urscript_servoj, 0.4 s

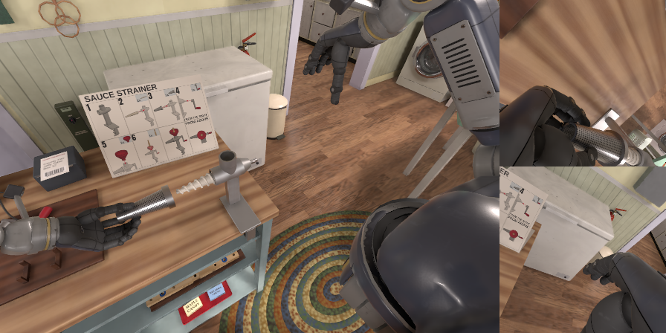R joints 84 93 -44 98 85 -95 27, 423 -406 380, 12 7 -99, 97 -23 10, 96, tips 15 -12 123, 21 106 124, 4 106 125, -13 107 122, -28 104 102. L joints 47 49 -66 89 90 -77 112, 494 50 151, 0 -100 0, -18 0 98, 24, tips 15 -29 123, 21 -69 125, 4 -69 125, -12 -64 122, -28 -66 109. Torso joints 556. Base. Camera 94 -34 601, 61 -36 -71, -51 -86 0
servoj([1.4721, 1.6281, -0.7602, 1.7091, 1.4829, -1.6660, 0.4774]) # right
rq_move(0) # right
set_thumb([0.015, -0.012, 0.123]) # right
set_index([0.021, 0.106, 0.124]) # right
set_middle([0.004, 0.106, 0.125]) # right
set_ring([-0.013, 0.107, 0.122]) # right
set_little([-0.028, 0.104, 0.102]) # right
servoj([0.8288, 0.8629, -1.1462, 1.5601, 1.5775, -1.3376, 1.9602]) # left
rq_move(190) # left
set_thumb([0.015, -0.029, 0.123]) # left
set_index([0.021, -0.069, 0.125]) # left
set_middle([0.004, -0.069, 0.125]) # left
set_ring([-0.012, -0.064, 0.122]) # left
set_little([-0.028, -0.066, 0.109]) # left
set_torso([0.556])
set_base([0.000, 0.000, 0.0000])

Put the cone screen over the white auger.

servoj([0.7275, 0.8943, -1.1355, 1.5238, 1.5955, -1.3397, 2.0995]) # left
rq_move(230) # left
set_thumb([0.019, -0.058, 0.112]) # left
set_index([0.020, -0.048, 0.118]) # left
set_middle([0.004, -0.059, 0.122]) # left
set_little([-0.028, -0.065, 0.109]) # left
set_base([0.000, 0.000, -0.0001])
